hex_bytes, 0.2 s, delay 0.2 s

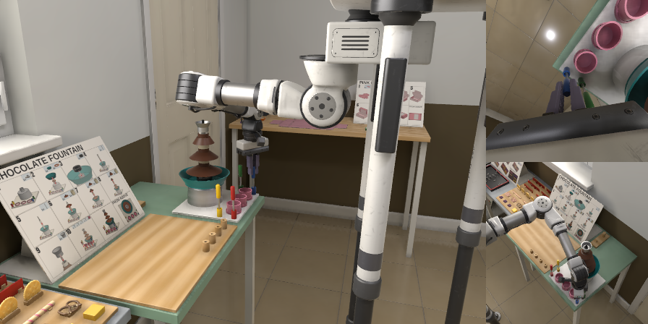R 38 458 1392, 3 100 2, -85 3 -53, 12. Base. Camera 562, 0 29 96, 100 0 0

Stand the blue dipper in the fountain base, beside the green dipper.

7FF8017E8800800800C4B800800800
